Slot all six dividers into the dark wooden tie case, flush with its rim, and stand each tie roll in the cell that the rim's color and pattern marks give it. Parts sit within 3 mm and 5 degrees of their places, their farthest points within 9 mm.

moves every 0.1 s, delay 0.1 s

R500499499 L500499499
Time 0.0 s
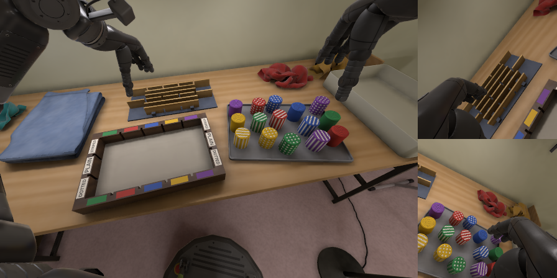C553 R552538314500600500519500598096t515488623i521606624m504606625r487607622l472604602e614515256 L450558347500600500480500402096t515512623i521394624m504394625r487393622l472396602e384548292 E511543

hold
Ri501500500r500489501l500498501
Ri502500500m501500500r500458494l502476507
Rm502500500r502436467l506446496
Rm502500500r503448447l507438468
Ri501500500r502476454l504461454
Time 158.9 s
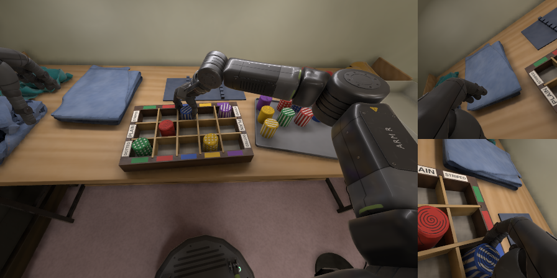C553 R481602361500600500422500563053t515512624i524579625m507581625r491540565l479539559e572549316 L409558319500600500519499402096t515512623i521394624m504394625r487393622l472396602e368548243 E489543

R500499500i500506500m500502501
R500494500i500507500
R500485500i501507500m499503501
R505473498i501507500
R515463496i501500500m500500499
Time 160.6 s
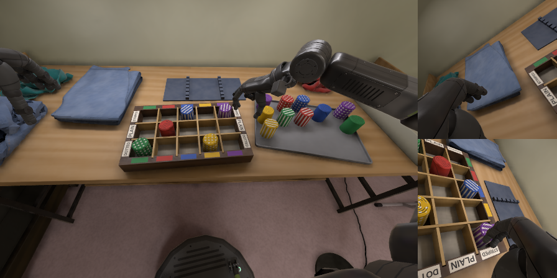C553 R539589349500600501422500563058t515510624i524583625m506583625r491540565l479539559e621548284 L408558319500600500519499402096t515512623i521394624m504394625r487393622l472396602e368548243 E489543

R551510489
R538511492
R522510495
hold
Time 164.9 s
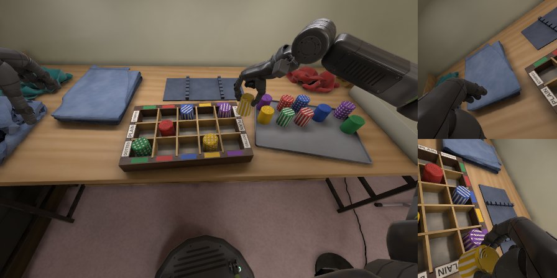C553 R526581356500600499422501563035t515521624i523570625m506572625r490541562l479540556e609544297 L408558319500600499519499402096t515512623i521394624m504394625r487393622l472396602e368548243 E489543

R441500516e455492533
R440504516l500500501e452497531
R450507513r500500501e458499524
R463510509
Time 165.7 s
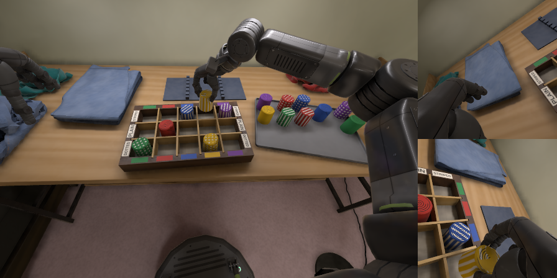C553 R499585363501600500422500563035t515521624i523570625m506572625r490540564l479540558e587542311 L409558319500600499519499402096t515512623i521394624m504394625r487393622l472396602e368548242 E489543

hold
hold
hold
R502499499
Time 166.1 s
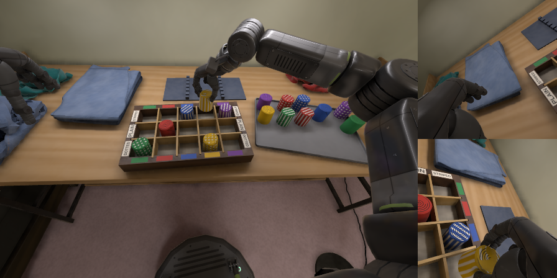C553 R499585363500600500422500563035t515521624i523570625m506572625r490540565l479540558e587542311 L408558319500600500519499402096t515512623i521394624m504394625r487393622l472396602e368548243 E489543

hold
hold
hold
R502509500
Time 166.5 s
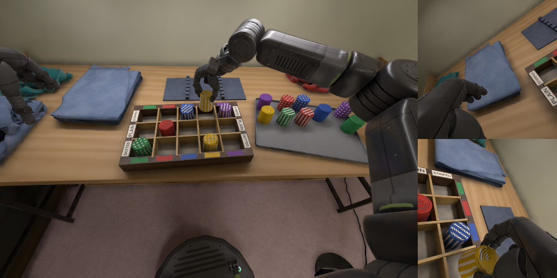C553 R499585363500600500422500563035t515521624i523570625m506572625r490540565l479540558e587542311 L409558319500600499519499402096t515512623i521394624m504394625r487393622l472396602e368548243 E489543

R502519500
R502532500
R502536500
R502533499
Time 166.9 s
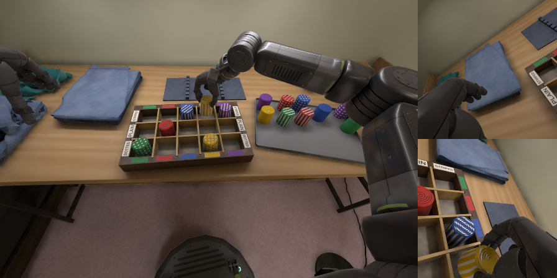C553 R499595364500600500422500563035t515521624i523570625m506572625r490540565l479540558e587547311 L409558319500600499519499402096t515512623i521394624m504394625r487393622l472396602e368548243 E489543

R501523499i501500500e500508500
R500511499t500498500i500503500m500502500r500500501
Rt500493500i500509500m500507500l500499501
R501500499t500490500i500512500m500510500r500500501
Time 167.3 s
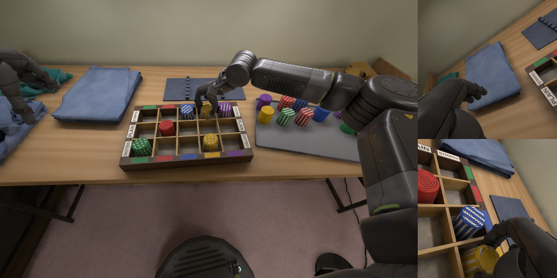C553 R500602364500600500422500563037t515520624i524572625m506573626r490540565l479540558e587550311 L409558319500600500519500402096t515512623i521394624m504394625r487393622l472396602e368548243 E489543

R501500499m500509500r500500501
Ri500505500
hold
Ri500502500m500504500
R500494500i500502500m500504500
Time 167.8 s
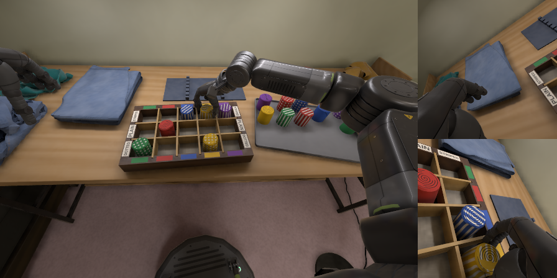C553 R500602364500600500422500563055t515511624i524582625m507581625r490540566l479539559e587550311 L408558319500600500519499402096t515512623i521394624m504394625r487393622l472396602e368548243 E489543

R500484500i500503500m500505500
R506472499i500502500
R517463498500501500500i500501500m499500500
R534467496500503500500i500499500m500498500
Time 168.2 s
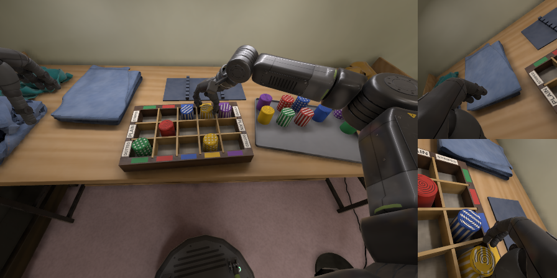C553 R501596364500600500422500563059t515511624i524584625m507585625r490540566l479539559e589547310 L409558319500600499519499402096t515512623i521394624m504394625r487393622l472396602e368548242 E489543

R549480496500505500500
R560494495500505500500e542499474
R565499495500506500500e543501470
R565499495500506500500e541501468
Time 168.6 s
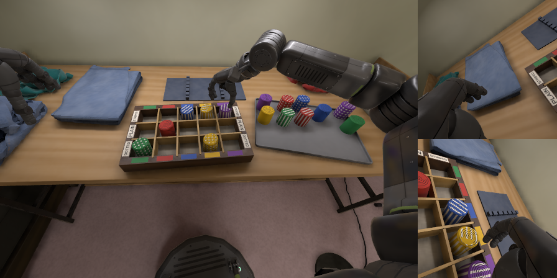C553 R519589362500600501426500567058t515511624i524583625m507583625r490540566l479539559e604545301 L408558319500600500519499402096t515512623i521394624m504394625r487393622l472396602e368548243 E489543

R564499494499506500500
R564499495500505500500
R564498495500505500500
R565499495500506499500
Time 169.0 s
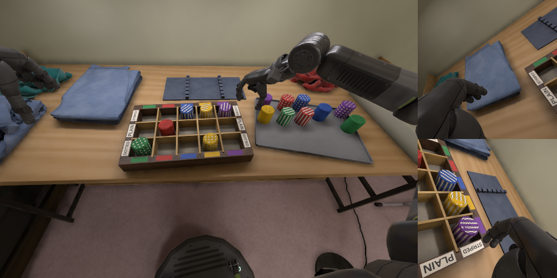C553 R543588360500600501432500573057t515511624i524583625m507583625r490540566l479539559e618547287 L409557319500600499519499402096t515512623i521394624m504394625r487393622l472396602e368548243 E489543

R563498494500506500500
R563499495500506500500
R564499495500506500500
R564499495499506499500
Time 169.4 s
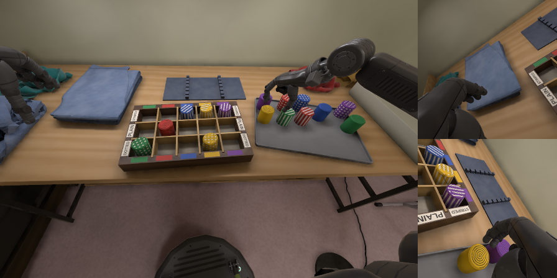C553 R564588359500600501437499577057t515511624i524583625m507583625r490540566l479539559e625548277 L408557319500600500519499402096t515512623i521394624m504394625r487393622l472396602e368548243 E489543

R564499494499506499500
R563499495500506500500
R564498495500506500500
R564498495500506500500
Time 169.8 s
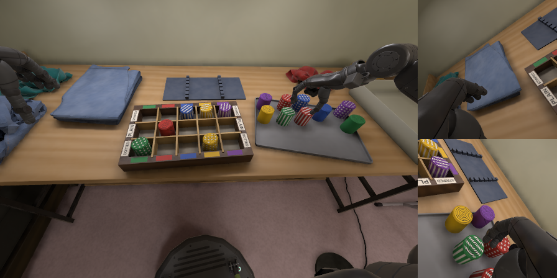C553 R592588357500600500444500583057t515511624i524583625m507583625r490540566l479539559e631550264 L408557319500600499519499402096t515512623i521394624m504394625r487393622l472396602e368548243 E489543

R562498494500506499500
R563499494500506499500
R563498495500506500500
R563501495500505500500
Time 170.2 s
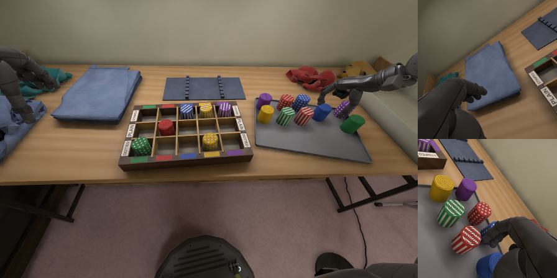C553 R613588356500600500450500586057t515511624i524583625m507583625r490540566l479539559e632550260 L408557319500600499519499402096t515512623i521394624m504394625r487393622l472396602e368548243 E489543

R561504495500505500500
R552508495500504499500
R538511496
R522510497
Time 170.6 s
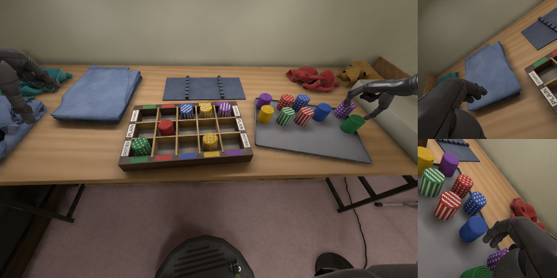C553 R637591354500600500456500590057t515511624i524583625m507583625r490540566l479539559e632550260 L408557319500600499519499402096t515512623i521394624m504394625r487393622l472396602e368548243 E489543

hold
hold
R499498499
hold
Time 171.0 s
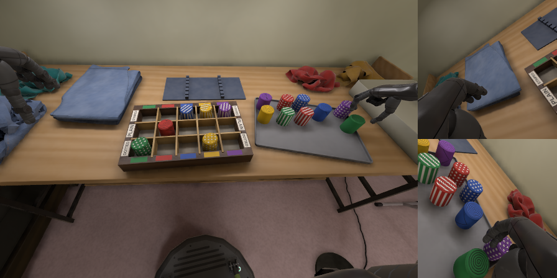C553 R641593354500600500456500590057t515511624i524583625m507583625r490540566l479539559e632550260 L408557319500600499519499402096t515512623i521394624m504394625r487393622l472396602e368548243 E489543

R500499499
R499503500
R500509501
R500514501
R500517500
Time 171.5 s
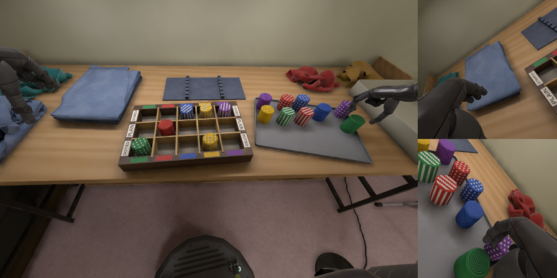C553 R642595354500600500456500590057t515511624i524583625m507583625r490540566l479539559e632551261 L408557319500600499519499402096t515512623i521394624m504394625r487393622l472396602e368548243 E489543

R499516499
R500513499t500503500i500497500m500497500
R499507499t500509500i500492500m500492500
R499503499t501502500i500499500m500499500
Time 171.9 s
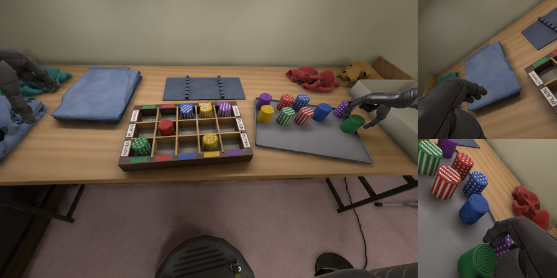C553 R642601354500600500456500590057t515511624i524583625m507583625r490540566l479539559e632551261 L408557319500600499519499402096t515512623i521394624m504394625r487393622l472396602e368548243 E489543

R499500499t501504500i500499500m500499500r500500498l500501499
Rt500503500i500496500m500496500r500499500l500501500
Ri500495500m500495500r500500501
Rt500504500i500495500m500495500r500500501l500500501
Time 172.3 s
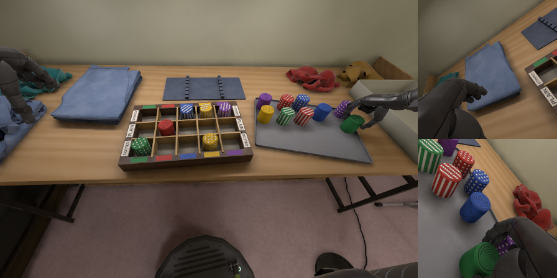C553 R642602354500600500456500590048t515516624i524579625m507579625r490540565l478539559e632551261 L408557319500600499519499402096t515512623i521394624m504394625r487393622l472396602e368548243 E489543

Rt500501500i500499500m500499500
Rt500503500i500498500m500498500r500500498l501500499
Rt500504500r500500497l501500498
R498498499
R497497499i500498500m500498500r500501498l500500498
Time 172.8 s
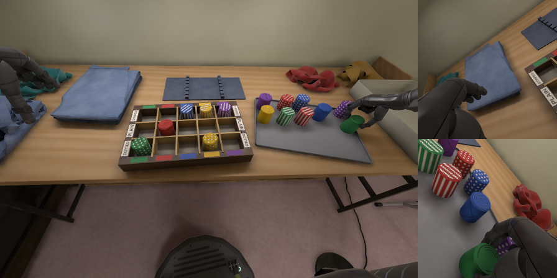C553 R642602354500600500456500590040t515519625i524574625m507575625r490540564l479540558e632551261 L408557319500600499519499402096t515512623i521394624m504394625r487393622l472396602e368548243 E489543

Rt500504499i500497499m500497499r500501498l500500498
hold
hold
hold
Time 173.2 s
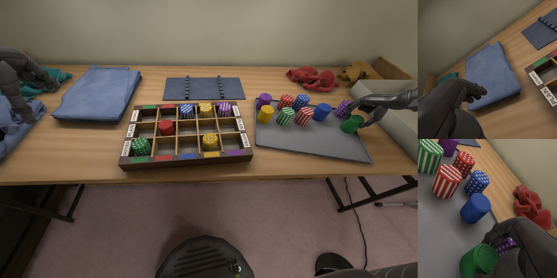C553 R641602354500600500456500590036t515521624i524572625m507573625r490541562l479540556e632551261 L408557319500600499519499402096t515512623i521394624m504394625r487393622l472396602e368548243 E489543

R499489499i500499500
R499478499
R499461499
R497451498
R483450498500499500500
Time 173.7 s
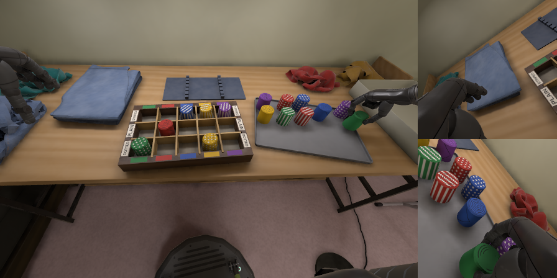C553 R641595354500600500456500590036t515521624i524572625m507573625r490541562l479540556e632551260 L408557319500600499519499402096t515512623i521394624m504394625r487393622l472396602e368548243 E489543

R467461496500498500500m500499500
R451477495500497500500
R444490494500497500500
R439497495500496500500
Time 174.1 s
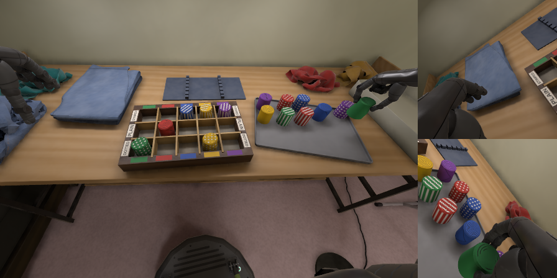C553 R629580353501600500454500589036t515522624i524572625m507573625r490541562l479540556e633549258 L408558319500600499519499402096t515512623i521394624m504394625r487393622l472396602e368548243 E489543

R438499495500496500500
R438499495500496501500
R438499494500496501500
R438499494500495501500
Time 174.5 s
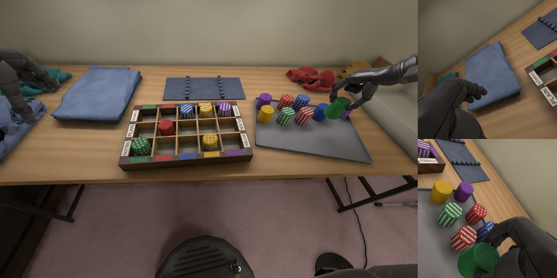C553 R606580352501600500449500586036t515522624i524572625m507573625r490541562l479540556e633550259 L408557319500600499519499402096t515512623i521394624m504394625r487393622l472396602e368548243 E489543

R438499494500495500500
R438498495500496500500
R439498495500496500500e494498521
R439499495500496501500e491497523
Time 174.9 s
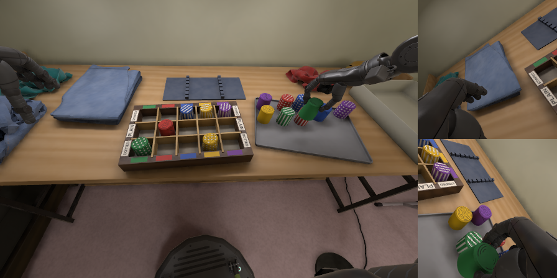C553 R582580350501600500445500583036t515522624i524572625m507573625r490541562l479540556e631550265 L408557319500600499519499402096t515512623i521394624m504394625r487393622l472396602e368548243 E489543

R439498494500496501500e489497526
R439499494500496500500e486498530
R438499494500496500500
R439499495501496500500
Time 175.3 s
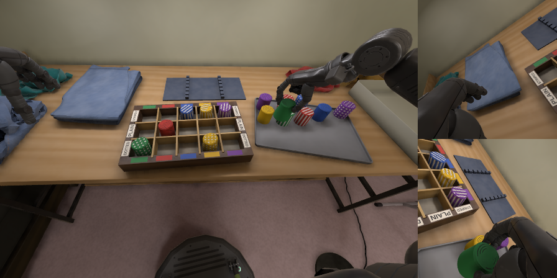C553 R562581348500600500441501580035t515522624i524572625m507573625r490541562l479540556e627549273 L408558319500600499519499402096t515512623i521394624m504394625r487393622l472396602e368548243 E489543

R438499494500496501500
R439499494500496501500
R440499494500496500500e470496537
R439499494501496500500e466494537
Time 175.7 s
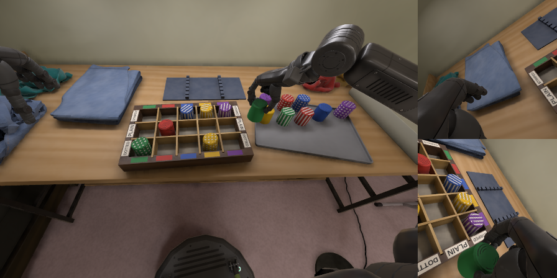C553 R539580347500600500437500577035t515522624i524572625m507573625r490541562l479540556e619549286 L408558319500600499519499402096t515512623i521394624m504394625r487393622l472396602e368548243 E489543

R439498494501496500500
R439499495500496501500
R439499495500496500500
R439499495500496500500e454495531
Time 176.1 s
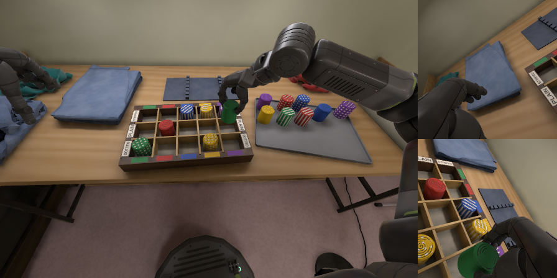C553 R516581345500600500433500574035t515522624i524572625m507573625r490541562l479540556e605547300 L408558319500600499519499402096t515512623i521394624m504394625r487393622l472396602e368548243 E489543

R440499494500496500500e451495528
R440498494501496501500e450494524
R440499494501496501500e448496521
R440499495501496501500e446496518
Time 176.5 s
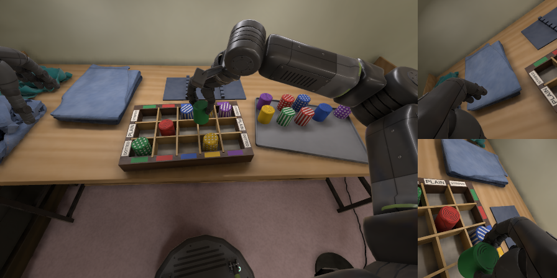C553 R493581343501600500429501570035t515522624i524572625m507573625r490541562l479540556e587545311 L409558319500600499519499402096t515512623i521394624m504394625r487393622l472396602e368548243 E489543

R440499495500496500500e445496514
R441498495500496500500
R441499494500496501500
R443503494500496501500
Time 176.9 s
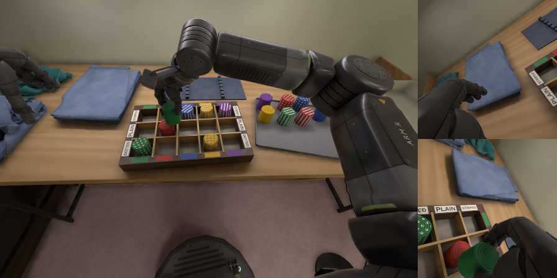C553 R467581341501600500425501566035t515522624i524572625m507573625r490541562l479540556e561544317 L409558319500600500519500402096t515512623i521394624m504394625r487393622l472396602e368548243 E489543

R446506495501497501500
R458508496501498500500
R471509497
R487506498
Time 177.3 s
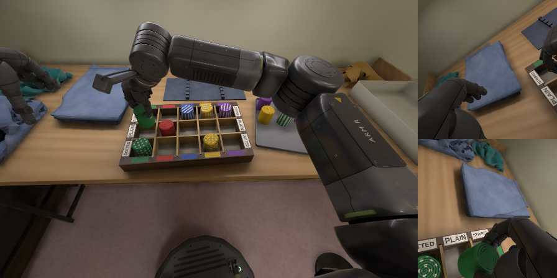C553 R448584340501600500422501563035t515522624i524572625m507573625r490541562l479540556e545545317 L409558319500600499519499402096t515512623i521394624m504394625r487393622l472396602e369548243 E489543

hold
hold
hold
hold
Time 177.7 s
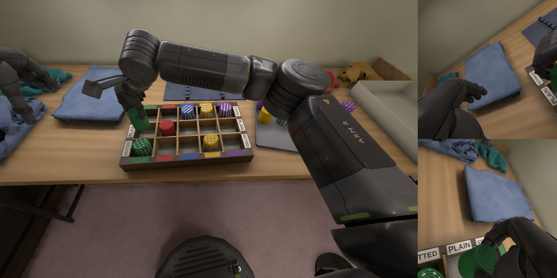C553 R446585339501600500422500563035t515522624i524572625m507573625r490541562l479540556e543546317 L409558319500600499519499402096t515512623i521394624m504394625r487393622l472396602e369548243 E489543

hold
hold
R502499500
R503499500
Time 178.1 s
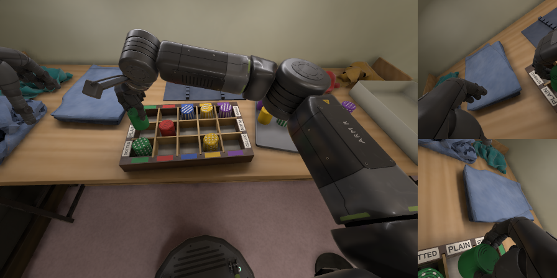C553 R446585339501600500422500563035t515522624i524572625m507573625r490541562l479540556e543546317 L409558319500600500519499402096t515512623i521394624m504394625r487393622l472396602e369548243 E489543

hold
hold
hold
R502508498e501502501
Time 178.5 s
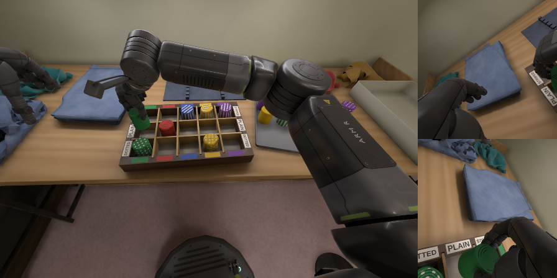C553 R446585340501600500422500563035t515522624i524572625m507573625r490541562l479540556e544546317 L409558319500600499519499402096t515512623i521394624m504394625r487393622l472396602e369548243 E489543

R504518498e503507501
R504531499e504515501
R503534499e502519500
R502532499e501518500
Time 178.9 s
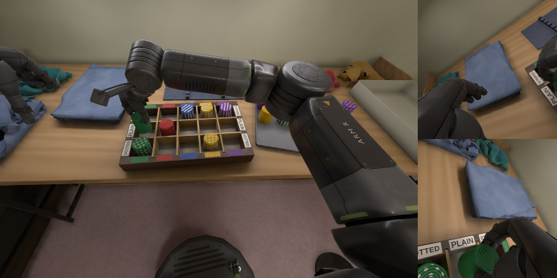C553 R447591339501600500422500563035t515522624i524572625m507573625r490541562l479540556e545548317 L409558319500600500519499402096t515512623i521394624m504394625r487393622l472396602e369547243 E489543

R501522499
R501511499t500499500i500502500m500502500l500500501
R501504499t500493501i500507501m500507501r500500502l500500502
Rt500489501i500510501m500510501r500499503l500499503
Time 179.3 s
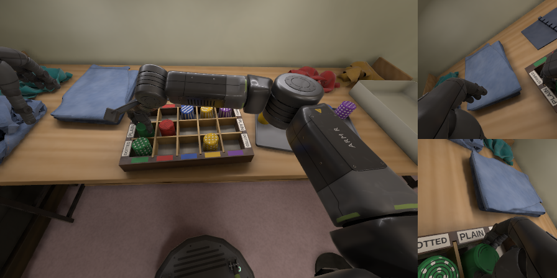C553 R447601339501600500422500563036t515522624i524572625m507573625r490541562l479540556e545553317 L409558319500600499519499402096t515512623i521394624m504394625r487393622l472396602e369548243 E489543

Ri500509500m500508500r500499503
Rr500500502l500500502
hold
Rr500500501
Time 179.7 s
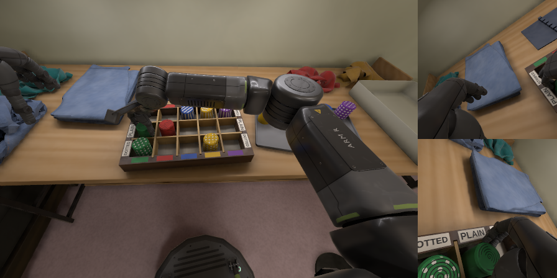C553 R447601339501600500422500563056t515511625i524582625m507583625r490540566l478539560e545554317 L409558319500600500519499402096t515512623i521394624m504394625r487393622l472396602e369548243 E489543

R501494499i500502500
R501485499
R506473500
R516463502
R532466504
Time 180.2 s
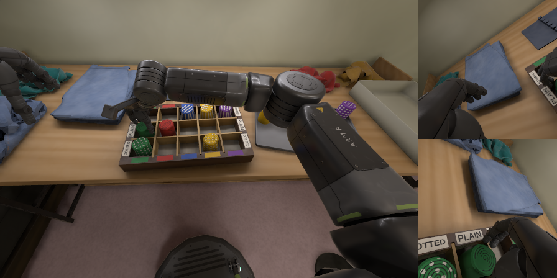C553 R448595339500600500422500563057t515511625i524583625m507583625r490540566l478539560e547550317 L409558319500600499519499402096t515512623i521394624m504394625r487393622l472396602e369548243 E489543

R549478507e544490501
R560493509e556497498
R564498510e558501495
R563499509e556504491
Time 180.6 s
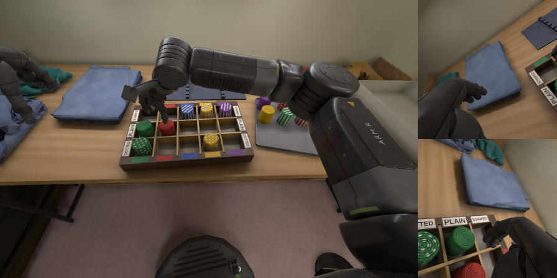C553 R466588342500600501422500563057t515511625i524583625m507583625r490540566l478539560e566548317 L409558319500600500519499402096t515512623i521394624m504394625r487393622l472396602e369548243 E489543

R563499508e556504487
R563499509e555503483
R562499509
R564499509
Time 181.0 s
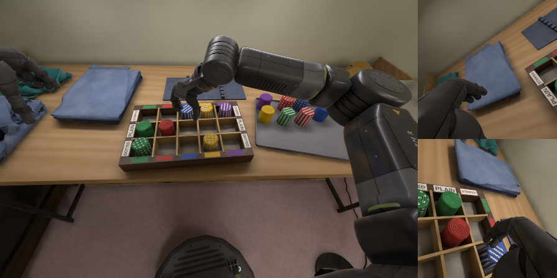C553 R489588346500600501422500563057t515511625i524583625m507583625r490540566l478539560e587549311 L409558319500600500519499402096t515512623i521394624m504394625r487393622l472396602e368548243 E489543

R563499509
R563499509
R563499509e541501471
R563498509e539500469
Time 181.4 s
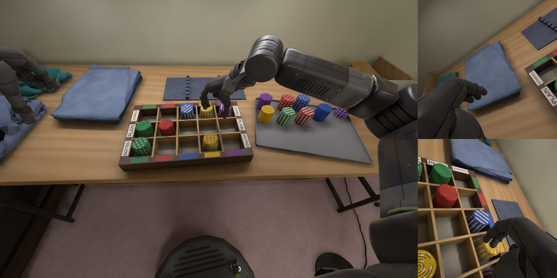C553 R513588349500600500422500563057t515511625i524583625m507583625r490540566l478539560e604551301 L409558319500600500519499402096t515512623i521394624m504394625r487393622l472396602e368548243 E489543

R563498510e535500469
R563499509e530502470
R562499509e526502471
R562499509e523501472
